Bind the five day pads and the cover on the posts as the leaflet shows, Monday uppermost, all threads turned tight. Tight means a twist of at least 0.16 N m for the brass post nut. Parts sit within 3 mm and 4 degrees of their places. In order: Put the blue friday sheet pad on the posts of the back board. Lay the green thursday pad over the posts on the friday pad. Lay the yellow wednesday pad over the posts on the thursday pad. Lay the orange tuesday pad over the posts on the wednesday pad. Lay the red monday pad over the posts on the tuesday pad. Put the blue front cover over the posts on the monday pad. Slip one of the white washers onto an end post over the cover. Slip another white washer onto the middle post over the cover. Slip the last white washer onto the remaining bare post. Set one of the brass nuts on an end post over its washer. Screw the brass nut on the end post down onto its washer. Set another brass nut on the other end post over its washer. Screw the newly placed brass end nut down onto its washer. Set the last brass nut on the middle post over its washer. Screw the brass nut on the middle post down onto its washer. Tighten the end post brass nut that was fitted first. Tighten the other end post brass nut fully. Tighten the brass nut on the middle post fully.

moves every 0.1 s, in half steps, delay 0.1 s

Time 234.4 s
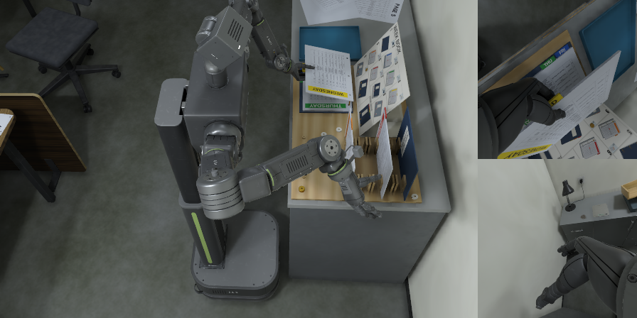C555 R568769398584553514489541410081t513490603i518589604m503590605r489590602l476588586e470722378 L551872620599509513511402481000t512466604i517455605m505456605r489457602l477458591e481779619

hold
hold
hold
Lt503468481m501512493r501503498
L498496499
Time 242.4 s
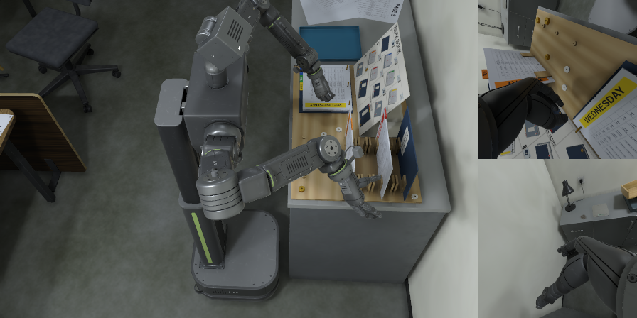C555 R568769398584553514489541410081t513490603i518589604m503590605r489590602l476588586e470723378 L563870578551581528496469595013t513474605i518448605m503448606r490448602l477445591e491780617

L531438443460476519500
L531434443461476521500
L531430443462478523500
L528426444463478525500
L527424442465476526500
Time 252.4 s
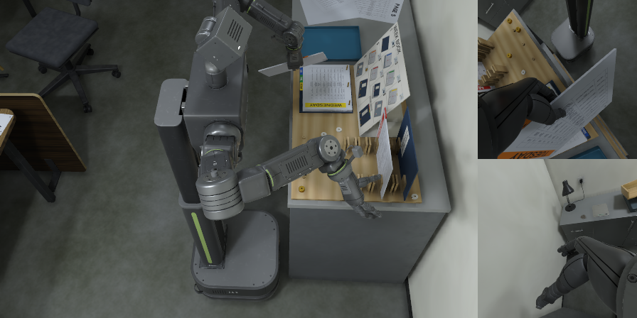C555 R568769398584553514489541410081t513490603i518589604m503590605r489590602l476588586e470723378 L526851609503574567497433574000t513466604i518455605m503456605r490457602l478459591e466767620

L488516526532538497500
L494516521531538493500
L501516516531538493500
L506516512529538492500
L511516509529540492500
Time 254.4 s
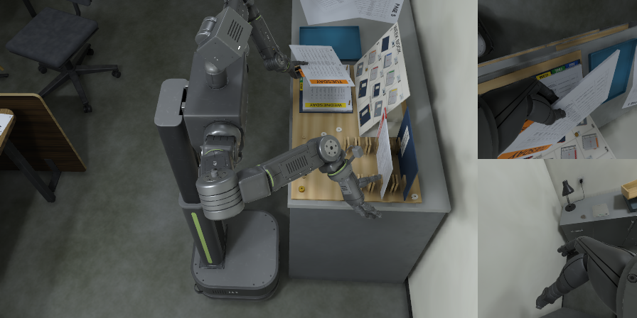C555 R568769398584553514489541410081t513490603i518589604m503590605r489590602l476588586e470723378 L544865619591512539516402493000t512466604i517455605m503456605r490457602l478459591e477774620

L531524506514540495500
L520534503510530497500
L512534501506518499500
hold
hold
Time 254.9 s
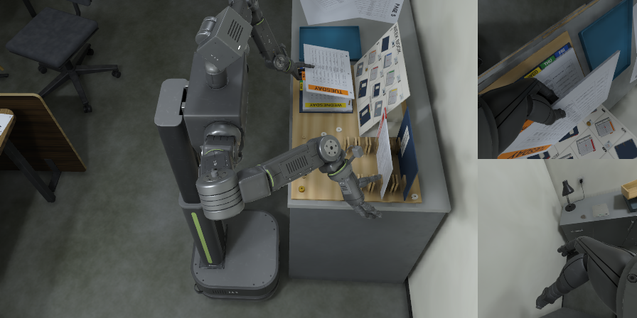C555 R568769398584553514489541410081t513490603i518589604m503590605r489590602l476588586e470723378 L550871620599507514510402481000t512466604i517455605m503456605r490457602l478459591e481778619

hold
L497498498
L497498498500500497500
L498498499
hold
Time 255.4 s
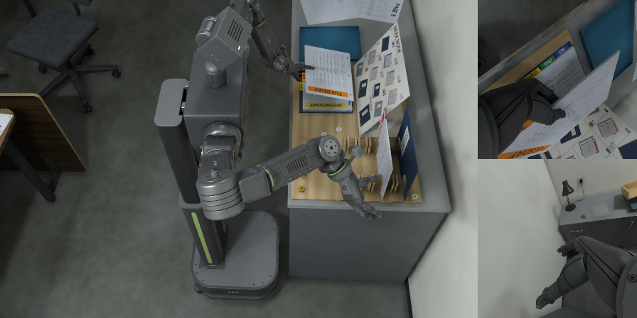C555 R568769398584553514489541410081t513490603i518589604m503590605r489590602l476588586e470723378 L551872620599507513510402481000t512466604i517455605m503456605r490457602l478459591e482779619

hold
Lt504469482m501509496r501504498
hold
Lt503469482
hold
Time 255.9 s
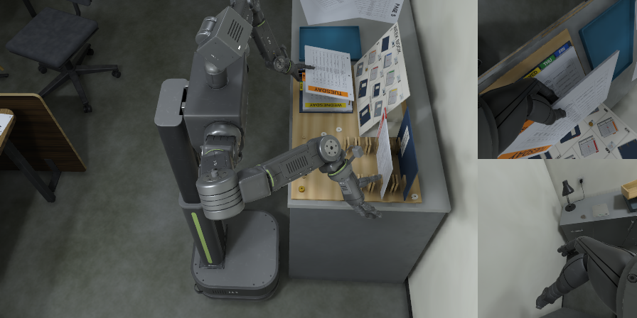C555 R568769398584553514489541410081t513490603i518589604m503590605r489590602l476588586e470723378 L551872620599507513509402481000t514466604i517455605m503456605r490458602l478459591e482779619

Lt501469482r500503499
hold
hold
hold
hold
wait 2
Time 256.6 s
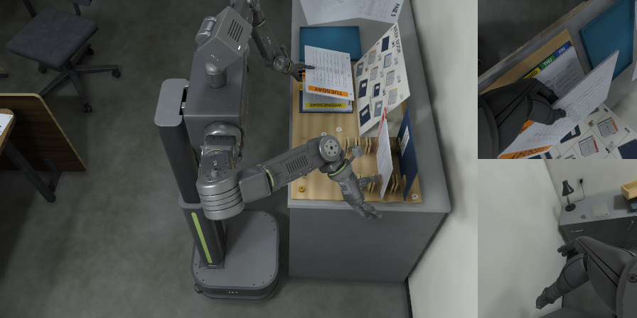C555 R568769398584553514489541410081t513490603i518589604m503590605r489590602l476588586e470723378 L551872620599507513509402481000t513466604i517455605m503456605r490458602l478459591e482779619

L497496498
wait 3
L500510497498502499500
L501524496496502499500
L501530496494504501500
L501528498e523516493
L500524497497502500500
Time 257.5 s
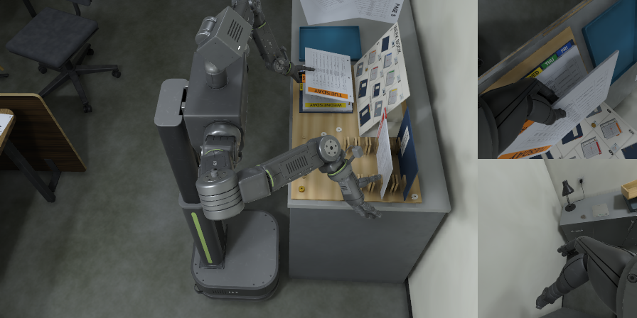C555 R568769398584553514489541410081t513490603i518589604m503590605r489590602l476588586e470723378 L551875619599507512509402482000t513466604i517455605m503456605r490458602l478459591e484781618

L498520499
hold
hold
hold
hold
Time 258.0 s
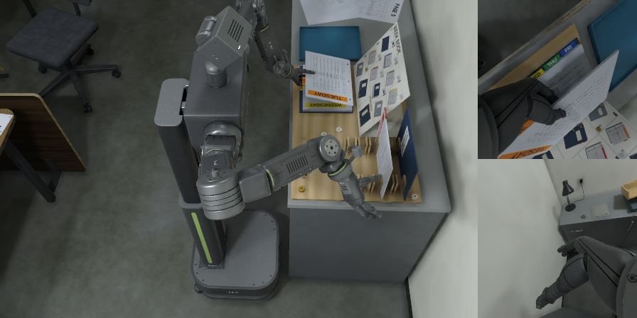C555 R568769398584553514489541410081t513490603i518589604m503590605r489590602l476588586e470723378 L551879619599508511510402484000t513466604i517455605m503456605r490458602l478459591e487784617

L498504499
L498510499498500499500
L498516499
L498516499
L497516500
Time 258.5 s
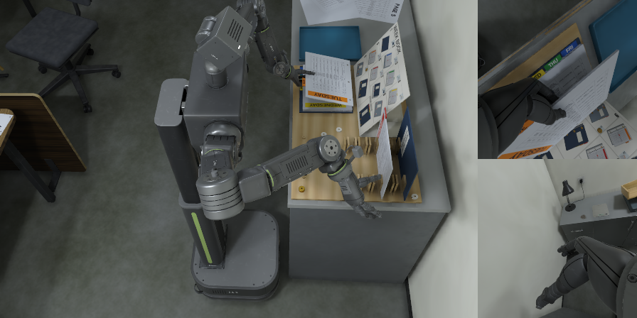C555 R568769398584553514489541410081t513490603i518589604m503590605r489590602l476588586e470723378 L551881619599508511509402484000t513466604i517455605m503456605r490458602l478459591e488785617

L498514499
L498510499
hold
hold
hold
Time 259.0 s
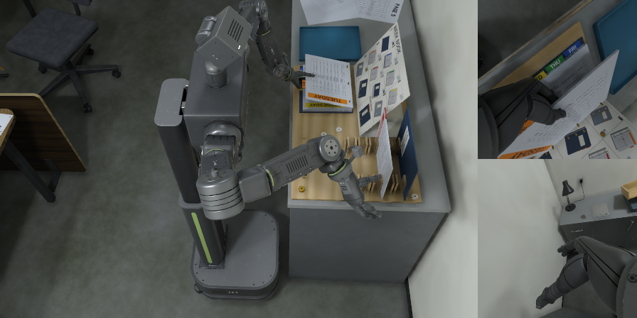C555 R568769398584553514489541410081t513490603i518589604m503590605r489590602l476588586e470723378 L551884619599508511510402484000t513466604i517455605m503456605r490458602l478459591e490787616

Lt503476488i499515493m500507497r500502499
Lt501491497i500505498m500502499r500501500
Lt500501500i500499500m500499500r500499500l500499500
Lt500501500r500498500l500498500
Lt500501500i500498500m500498500r500497500l500497500
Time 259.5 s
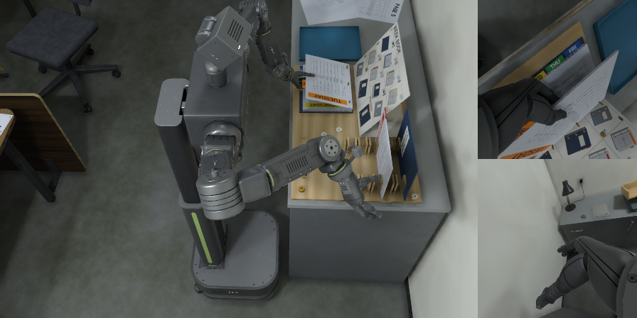C555 R568769398584553514489541410081t513490603i518589604m503590605r489590602l476588586e470723378 L551884619599508511509402484002t514468605i517453605m503455606r490457602l478459591e490787616

Lt500502500i500498500m500498500r500497500l500497500
Lt499505499i500495499m500494499r500493500l499493500
Lt499505500i500494500m501493499r500493500l499493500
Li500495500l500494500
Li500497500l500494501
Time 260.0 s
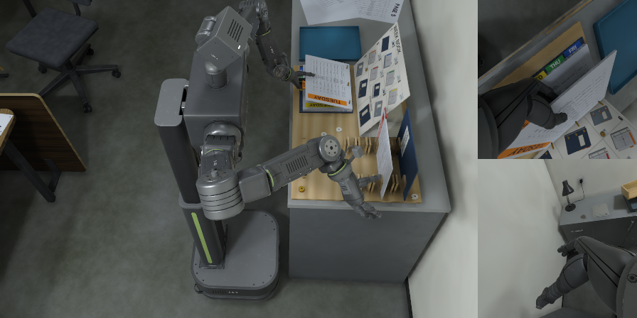C555 R568769398584553514489541410081t513490603i518589604m503590605r489590602l476588586e470723378 L551884619599508511509402484014t513473604i517446605m504447605r489449602l477451591e490787616

L497500498499500502500m500501500
L496506499492500507500
L493512499485498513500i500501500m499503500
L489520501476496522500i500502500
L484526501471494528500i500502500
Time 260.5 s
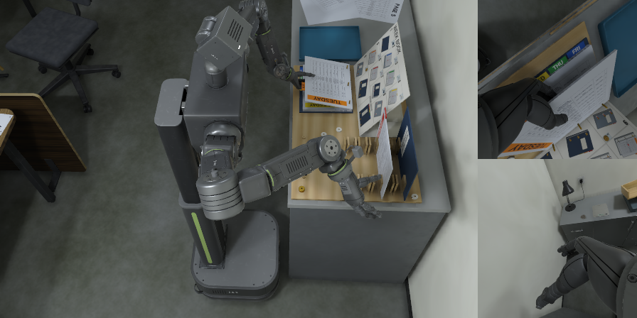C555 R568769398584553514489541410081t513490603i518589604m503590605r489590602l476588586e470723378 L551886619599513511514402490016t513474605i517444605m503446606r489447602l477446592e490787616

L478526503476496534500i500503500m500503499
L468520503483496538500
L453512502490498533500
L440506502493500522500
L424498507l499500500
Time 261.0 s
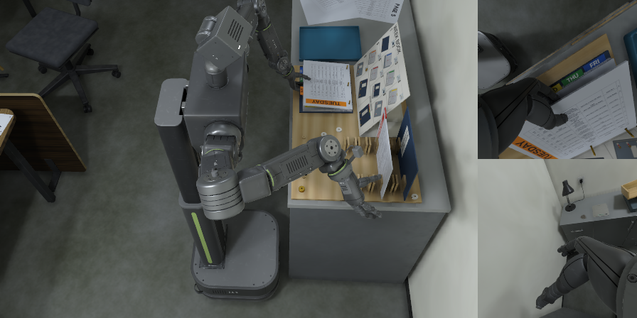C555 R568769398584553514489541410081t513490603i518589604m503590605r489590602l476588586e470723378 L545891620593536511536407504013t513474605i517448605m503449605r489447602l477446592e488784617

L414488507
L429458503499498502500m501500500l500500499
L456434494494494501500m500499500
L489442481484484501500
L512468469476474502500
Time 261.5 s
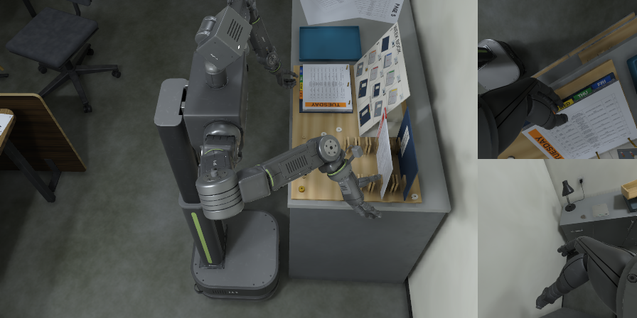C555 R567768398584553514489541410081t513490603i518589604m503590605r489590602l476588586e470723378 L531885620591540511540408507013t513474605i517448605m503449605r489448602l477446591e479777620

L523490460470468502500
L529498456468464503500
L528498454468462503500
L527496452468462503500
L525490451468462503500
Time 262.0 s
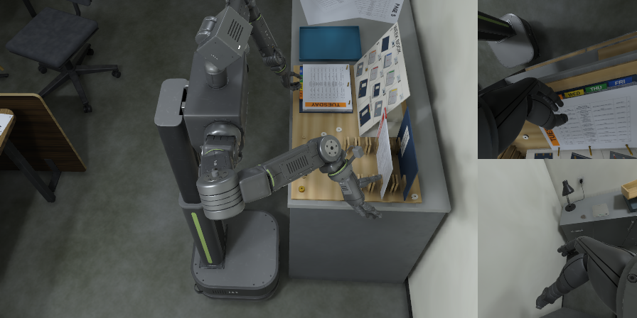C555 R568769398584553514489541410081t513490603i518589604m503590605r489590602l476588586e470723378 L536883613586545524536414536014t513474605i517448605m503448605r489448602l477446591e478775620

L525488451469462504500
L526482450468462506500
L525480448468462506500
L526474447468462506500
L524472446469462504500
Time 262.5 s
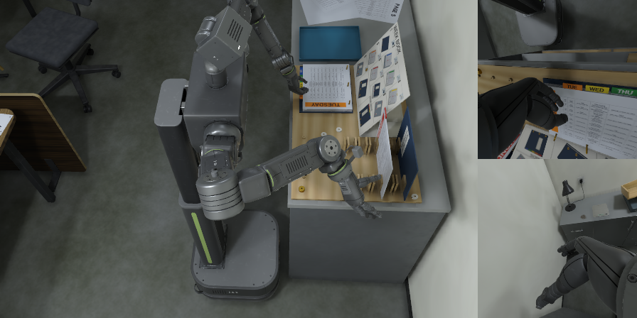C555 R568769398584553514489541410081t513490603i518589604m503590605r489590602l476588586e470723378 L542880603576555535525426563014t513474605i517448605m503448605r489448602l477446591e480776620

L526468444471462505500
L525464441471462505500
L527460440469462507500
L527458440469460507500
L528454438469460507500
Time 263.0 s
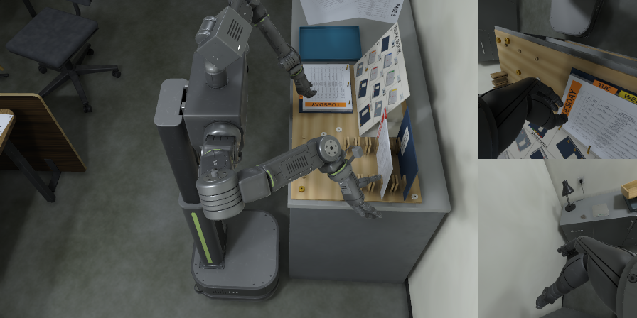C555 R568769398584553514489541410081t513490603i518589604m503590605r489590602l476588586e470723378 L547874591563566541507442581014t513474605i517448605m503448605r489448602l477446591e481776619

L526452437472460506500
L529448436472460506500
L529446434472462506500
L530444432472460506500
L533442432472460506500
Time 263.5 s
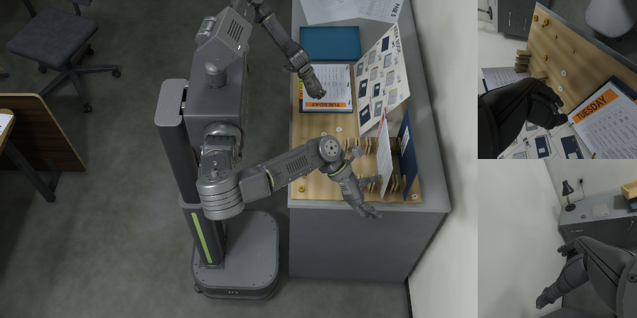C555 R568769398584553514489541410081t513490603i518589604m503590605r489590602l476588586e470723378 L553864578547577543484460590014t513474605i517448605m503448605r489448602l477446591e484776619

L534442430472460506500
L535442429472460506500
L537444430472460506500
L538444428472460506500
L541446428472460506500e555506482
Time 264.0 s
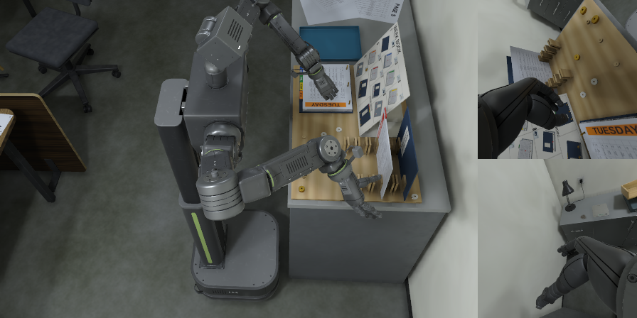C555 R568769398584553514489541410081t513490603i518589604m503590605r489590602l476588586e470723378 L560852563531587538459476588014t513474605i517448605m503448605r489448602l477446591e491777617

L542448426472458506500e560504478
L544450427474458508500
L546454427474458508500
L549458427472460506500
L552462426472460506500
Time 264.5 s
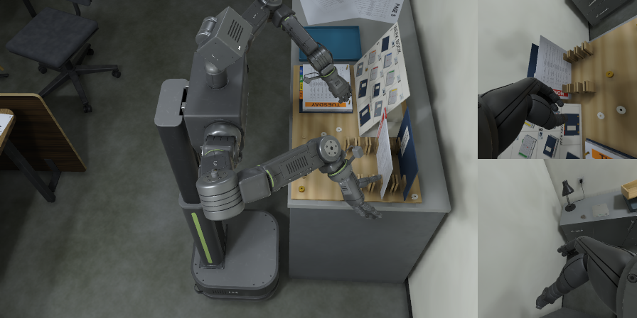C555 R568769398584553514489541410081t513490603i518589604m503590605r489590602l476588586e470723378 L569843548516595527435489575014t513474605i517448605m503448605r489448602l477446591e503779613

L555468429472460506500
L558472428472460506500
L561478428472460506500
L562482429472460506500
L564490431472460506500
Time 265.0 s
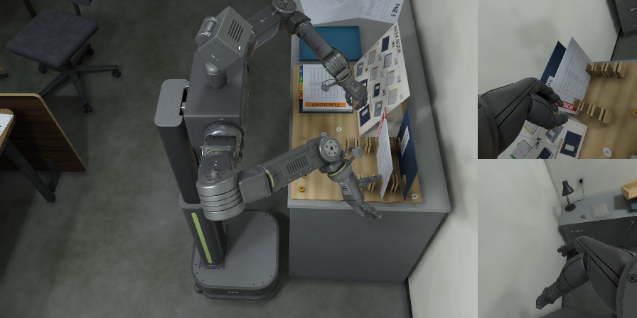C555 R568769398584553514489541410081t513490603i518589604m503590605r489590602l476588586e470723378 L581837533505599510416498555014t513474605i517448605m503448605r489448602l477446591e517782604

L567494430472460506500
L570502433472460506500e556522434
L571506434471460508500e554522430
L575514436471460508500
L575520439472462506500
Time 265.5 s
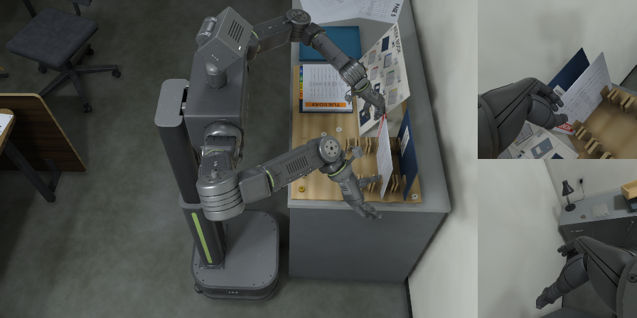C555 R568769398584553514489541410081t513490603i518589604m503590605r489590602l476588586e470723378 L596837518498600491404501529014t513474605i517448605m503448605r489448602l477446591e529787591

L566520447475466506500
L553520458479472504500
L532512474
hold
hold
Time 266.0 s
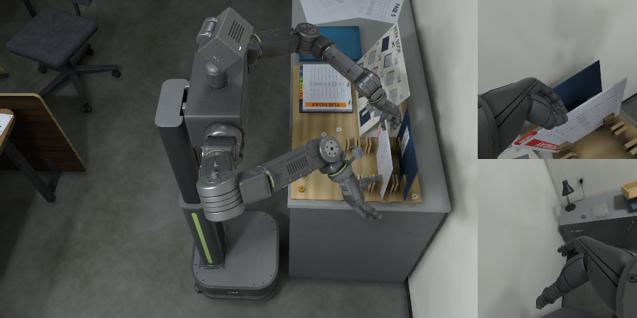C555 R568769398584553514489541410081t513490603i518589604m503590605r489590602l476588586e470723378 L608840508497597476400499508014t513474605i517448605m503448605r489448602l477446591e536792579

L499500502
hold
hold
L498520496
L496542492
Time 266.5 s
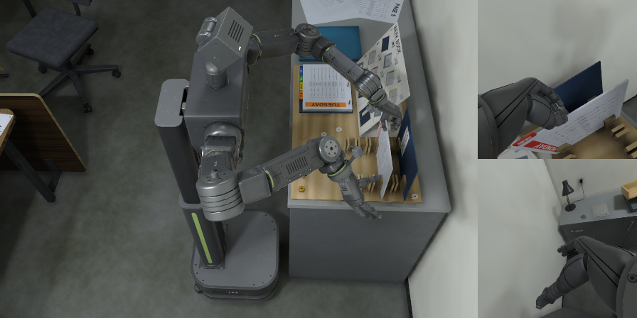C555 R568769398584553514489541410081t513490603i518589604m503590605r489590602l476588586e470723377 L608841507498597475400500508014t513474605i517448605m503448605r489448602l477446591e536792578

L497562488
L498568486
L497568485e502528471
L497560488
L496542492
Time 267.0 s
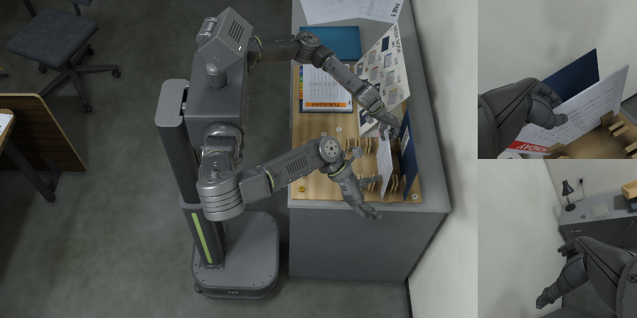C555 R568769398584553514489541410081t513490603i518589604m503590605r489590602l476588586e470723378 L608853504498597475400500508014t513474605i517448605m503448605r489448602l477446591e536798574

hold
hold
L497500500
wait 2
Lt500494500i500505500m500504500r500505500l500504501
hold
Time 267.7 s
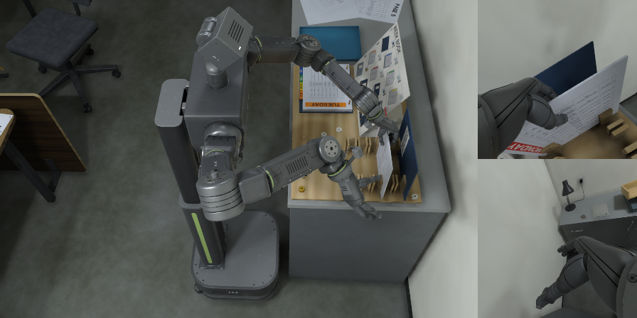C555 R568769398584553514489541410081t513490603i518589604m503590605r489590602l476588586e470723377 L608858504498597475400500508014t513474605i517448605m503448605r489448602l477446591e536800572

Lt500494500i500505500m500504500r500505500l500504500
Lt500494500i500505500m500505500r500505500l500506500
Lt500494500i500505500r500505500l500506500
Lt500499499m500505500r500505500l500505500
Lt501485494i500507497m501502498r500503499l500505500
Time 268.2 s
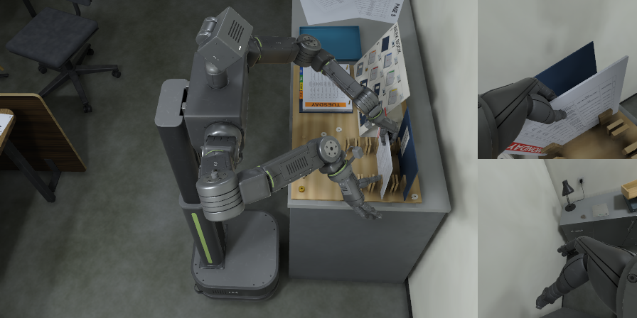C555 R568769398584553514489541410081t513490603i518589604m503590605r489590602l476588586e470723377 L608857504498597475400500508001t513468606i518454606m503454605r489454603l477453592e536800572

Lt503471485i499513493m501505496r501505498
Lt505462477i499517491m501507495r501506497
L499498502500498500500l501503499
L499484502t505465478i499517491
L498460503t506465479l502503498
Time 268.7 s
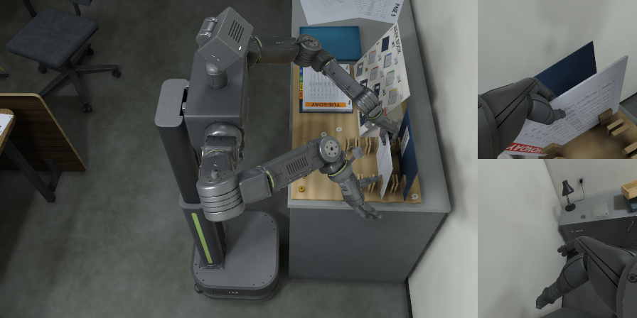C555 R568769398584553514489541410081t513490603i518589604m503590605r489590602l476588586e470723377 L608858503498597476400500508000t512466604i516456605m504455604r489455603l476456593e536800572

L498424503
L496392502l502504498
L496368502e514442518
L497358500e516432515
L497354500
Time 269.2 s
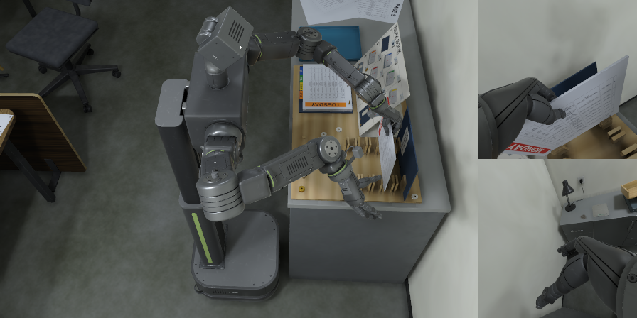C555 R568769398584553514489541410081t513490603i518589604m503590605r489590602l476588586e470723377 L608840504498597475400500508000t513466604i517456605m504455604r489456603l476456592e537794575

L497356500i499519490l500501500
L495356504500502500500t503468480i499522489
L492358507500504500500
L478390521501512498500
L456448544505526496500
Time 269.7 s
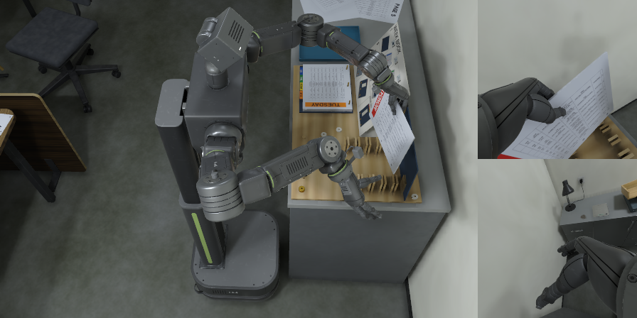C555 R568769398584553514489541410081t513490603i518589604m503590605r489590602l476588586e470723378 L608810504498597475400500509000t515464604i517453606m504455604r489459601l477459591e539781577

L436504567508536493500e453496580
L424538582511544493500e436512592
L417552588512546494500e428510593
L416556589514548495500t502468480
L416558589515548497500
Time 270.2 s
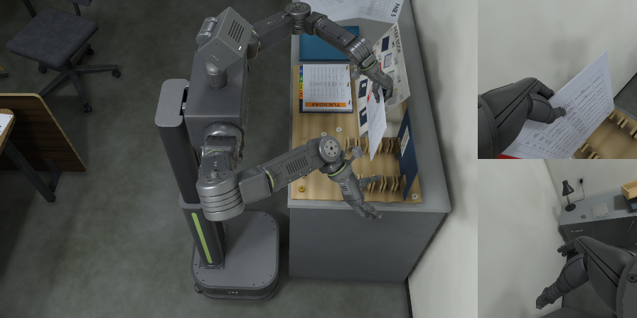C555 R568769398584553514489541410081t513490603i518589604m503590605r489590602l476588586e470723377 L595812518497598483406503535000t515464604i517453606m504455604r489459601l477459591e530779592

L416556589517548498500
L413554592518546499500
L412552594519546502500t501469481
L412552597520546503500
L411550598522546504500
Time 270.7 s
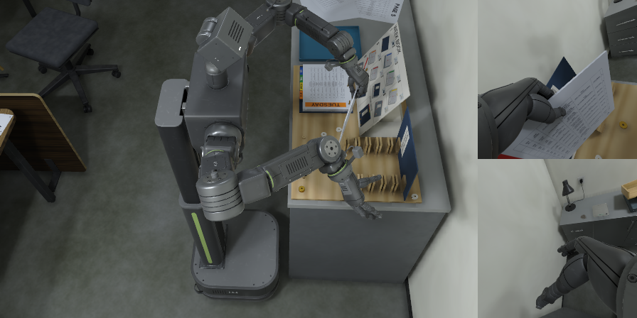C555 R568769398584553514489541410081t513490603i518589604m503590605r489590602l476588586e470723378 L577824537495600496423498564000t514464604i517453606m504455604r489459602l477459591e512779608

L412546601522544504500
L413544602524542506500
L415540603525542507500
L415538603527542508500
L416536605528542506500
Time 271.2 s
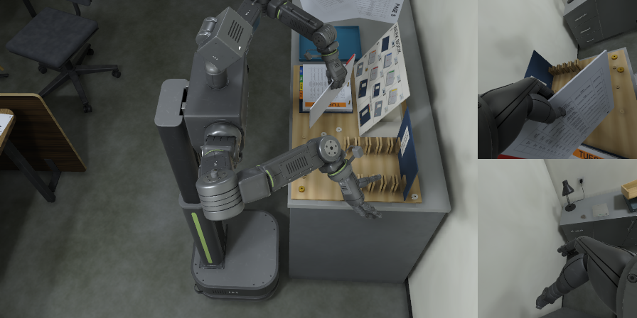C555 R568769398584553514489541410081t513490603i518589604m503590605r489590602l476588586e470723378 L560833559494599514446484583000t514464604i517453606m504455604r489459602l477459591e495776616

L418534606529540508500
L421530606529540508500
L425526604531540509500t500469481i498523488
L429522602531540509500
L436520599531540509500
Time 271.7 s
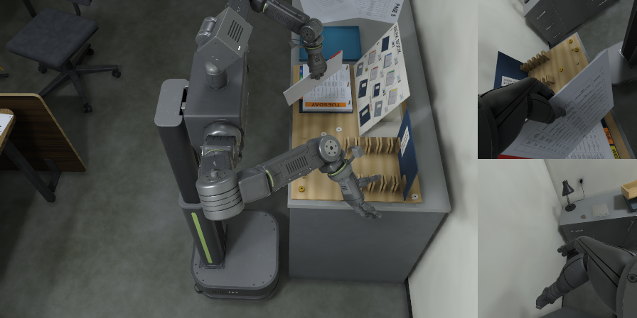C555 R568769398584553514489541410081t513490603i518589604m503590605r489590602l476588586e470723378 L544839581496593535472465590000t514464604i518453606m504455604r489458602l477459591e480770620

L441516596531540506500
L446516592532540504500
L454514586532538502500
L462512579531538499500
L468512571531538499500e467488500
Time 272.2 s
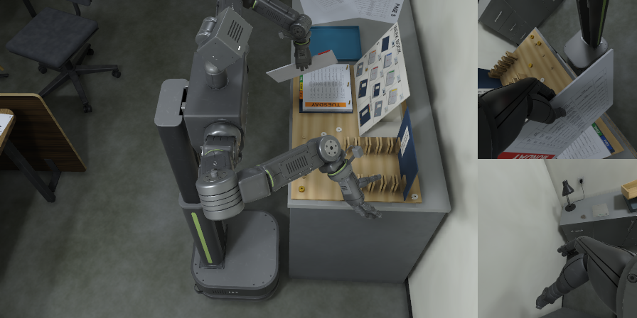C555 R568769398584553514489541410081t513490603i518589604m503590605r489590602l476588586e470723378 L533843601506584554499446584000t514465604i519453606m504455604r489458602l477459591e470765620

L475512564531538496500
L483512555531540493500
L490514548530540490500
L494514541530540490500
L499516534529538489500
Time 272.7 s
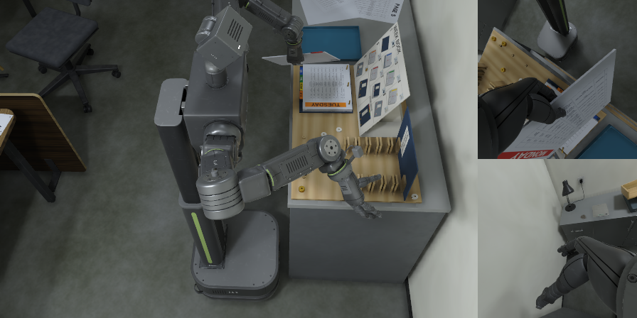C555 R568769398584553514489541410081t513490603i518589604m503590605r489590602l476588586e470723378 L530846614526570566518429568000t514465604i519454605m504455604r489457602l477459591e465763620

L502518530528538486500
L508520526528538486500t500468481i497521489m500507497r502506497
L510520520527538485500
L513522515527540485500
L516524512525540484500r500504498
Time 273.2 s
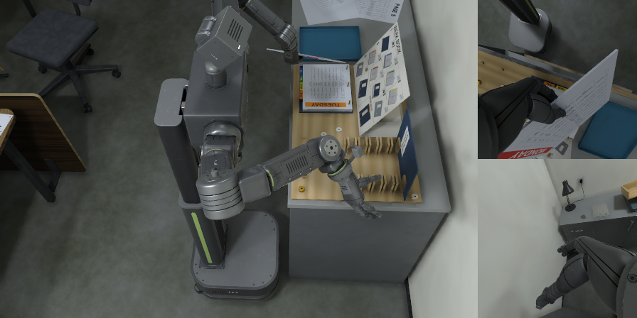C555 R568769398584553514489541410081t513490603i518589604m503590605r489590602l476588586e470723378 L533849620550553568527415546000t513465604i519454605m504455605r490457602l477459591e464762620

L517526511525540484500
L518528506525540484500
L519530505523540483500r501506497
L522530502522540484500
L523532500522540484500
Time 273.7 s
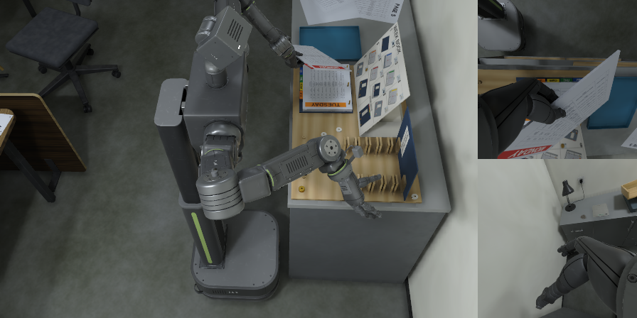C555 R568769398584553514489541410081t513490603i518589604m503590605r489590602l476588586e470723378 L538855622574535558527406522000t513465604i519454605m504455605r489457602l477459591e467764620

L526532500522542484500
L526532500522542484500
L525534497522542484500
L526534495521542486500
L526536495521542486500
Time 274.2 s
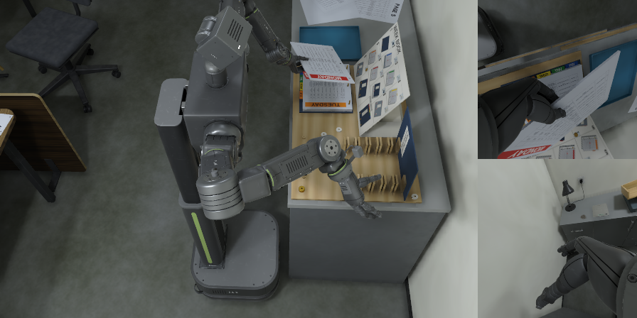C555 R568769398584553514489541410081t513490603i518589604m503590605r489590602l476588586e470723378 L544862622591518538520402500000t513465604i519454605m504455605r490457602l477459591e472769620

L529536495521542489500
L525538494519538489500
L518542493513528493500
L509538495506518495500
hold
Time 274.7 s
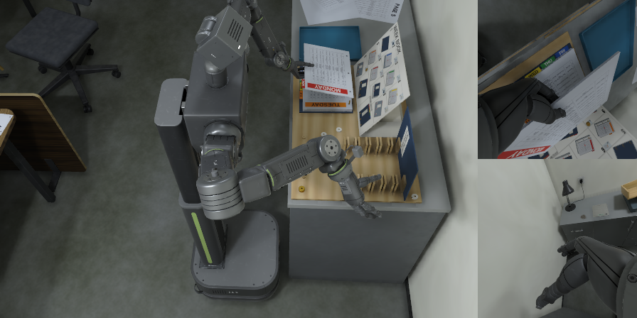C555 R568769398584553514489541410081t513490603i518589604m503590605r489590602l476588586e470723378 L550870620599508514511402484000t513465604i519454605m504455605r490457602l477459591e480776620

L500510497
L497502498501500498500
hold
L498498499
Lt504468482r501505498
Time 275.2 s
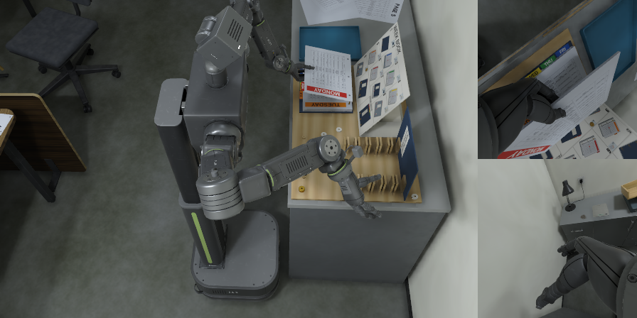C555 R568769398584553514489541410081t513490603i518589604m503590605r489590602l476588586e470723378 L550872620599508512510402482000t513465604i519454605m504455605r490457602l477459591e482779619

hold
Lt503468482
Lt502468481
Lt501468481
hold
hold
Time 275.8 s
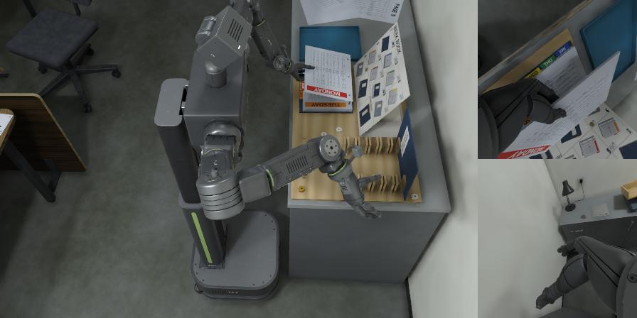C555 R568769398584553514489541410081t513490603i518589604m503590605r489590602l476588586e470723378 L551872620599508512510402482000t514466604i519455605m504455605r490457602l477459591e482779619

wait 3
L498508499498500499500
L500518497
L501526496496498499500
L501528496
L501528496496498499500
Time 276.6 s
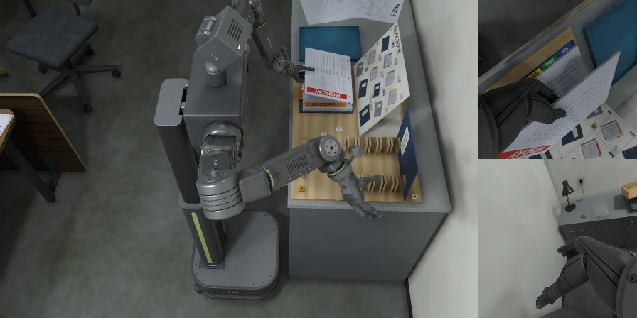C555 R568769398584553514489541410081t513490603i518589604m503590605r489590602l476588586e470723378 L551876620599508512510402484000t513466604i519455605m504455605r490457602l477459591e484781618

L500528497
L500524497
L498522499
L498520499
L497518498
